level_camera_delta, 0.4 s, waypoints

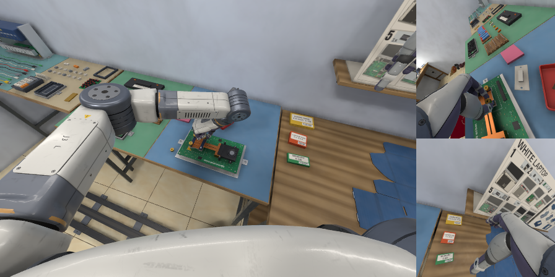R 416 197 325, 0 100 0, 73 0 68, 96, tips 15 -12 123, 21 106 124, 4 106 125, -13 107 122, -28 104 102. L -15 493 373, 0 100 0, 97 0 -24, 3, tips 16 -34 124, 16 -59 125, 7 -45 63, -10 -43 56, -22 -42 51. Base. Head -5 54. Camera 563, 0 81 59, 100 0 0

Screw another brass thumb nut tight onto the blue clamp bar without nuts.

L501508500500500500497t501489496i501510497m500500500r500500500l500500500 B500500500
